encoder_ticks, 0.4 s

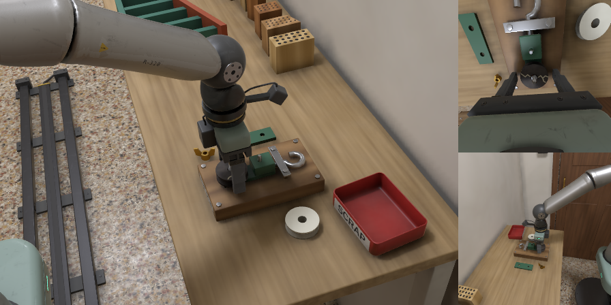R joints -5 19 10 104 -4 57 17, 510 110 894, 0 0 -100, 0 -100 0, 74. Torso joints 384. Camera 360 -542 1552, 16 72 -68, 95 -29 -8
1994,2266,2163,3231,2003,2696,2237,74,384

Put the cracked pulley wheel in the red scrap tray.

1993,2268,2163,3233,2002,2692,2238,74,384
